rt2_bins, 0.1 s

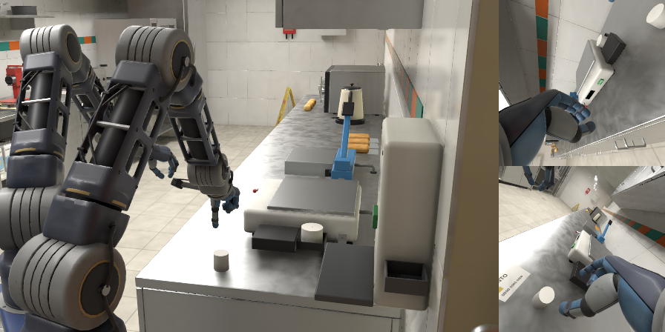R 638 233 157, 5 22 -97, 82 55 17, 37, tips 13 5 105, 13 74 105, 5 37 62, -8 34 56. L 612 526 194, 32 33 -89, -91 37 -19, 11, tips 13 -29 103, 18 -50 104, 4 -54 105, -10 -55 102. Camera 86 -808 625, 50 82 -28, 85 -52 -1

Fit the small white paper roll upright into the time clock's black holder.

0 130 133 116 129 130 129 136 128 128 128 128 128 128 128 128 128 128 128 128 120 118 118 115 133 122 198 128 128 128 128 128 128 128 128 128 128 128 128
